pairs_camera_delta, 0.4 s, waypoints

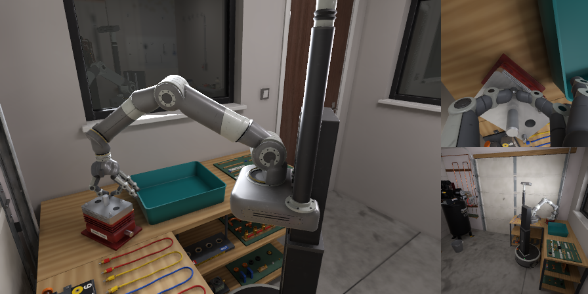R -493 215 1126, 0 94 35, 99 -5 14, 6, tips 0 -17 158, 30 113 166, 0 13 160, -30 114 166. Base. Camera 753, 0 -94 -35

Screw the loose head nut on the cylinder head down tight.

position x=-1 y=+0 z=+1 rotation rx=+0.0 ry=-38.2 rz=-14.4 grip=-6 thumb thumb_x=+0 thumb_y=+5 thumb_z=+0 index index_x=+0 index_y=+12 index_z=-9 middle middle_x=+0 middle_y=-3 middle_z=+0 ring ring_x=+0 ring_y=+11 ring_z=-9 | base forward=+0 left=+0 turn_left=+0.0
